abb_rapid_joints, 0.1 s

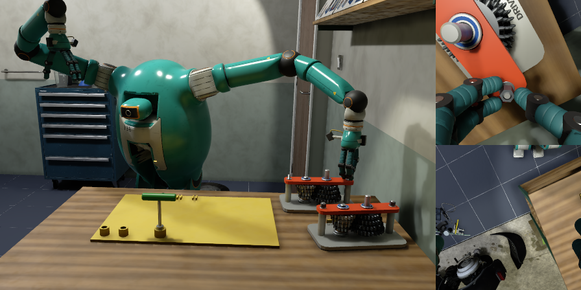R joints 107 72 -46 115 126 -115 -11, 315 -198 402, 0 0 -100, 0 100 0, 126, tips 0 -75 146, 12 74 147, -12 74 147. L joints 96 128 -130 66 -57 66 112, 81 789 112, 0 1 -100, -98 20 0, 11, tips 0 14 145, 12 -14 146, -12 -14 146. Torso joints 480. Base. Camera 1348 933 507, -87 -42 -24, -44 90 1
T_ROB_R: MoveAbsJ [106.6,71.8,-46.3,114.6,125.9,-114.9,-10.8], vmax, fine, tool0;
T_ROB_R: g_MoveTo 126.1;
T_ROB_R: Set_thumb [0.0,-74.9,145.6];
T_ROB_R: Set_index [11.5,73.6,146.7];
T_ROB_R: Set_middle [-11.5,73.6,146.7];
T_ROB_L: MoveAbsJ [96.1,128.4,-130.3,65.6,-57.2,65.9,111.7], vmax, fine, tool0;
T_ROB_L: g_MoveTo 10.8;
T_ROB_L: Set_thumb [0.0,14.2,145.3];
T_ROB_L: Set_index [11.5,-13.9,146.3];
T_ROB_L: Set_middle [-11.5,-13.6,146.4];
Set_torso [480.1];
Set_base [0.0,0.0,0.0];

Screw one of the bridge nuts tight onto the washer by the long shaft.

T_ROB_R: MoveAbsJ [106.7,71.8,-46.2,114.6,126.0,-115.0,-10.7], vmax, fine, tool0;
T_ROB_L: MoveAbsJ [91.0,127.5,-128.4,66.1,-53.4,64.5,139.0], vmax, fine, tool0;
T_ROB_L: g_MoveTo 7.8;
T_ROB_L: Set_thumb [0.0,15.3,145.4];
T_ROB_L: Set_index [11.5,-10.0,146.2];
T_ROB_L: Set_middle [-11.5,-9.7,146.4];
Set_base [-0.1,0.2,0.0];
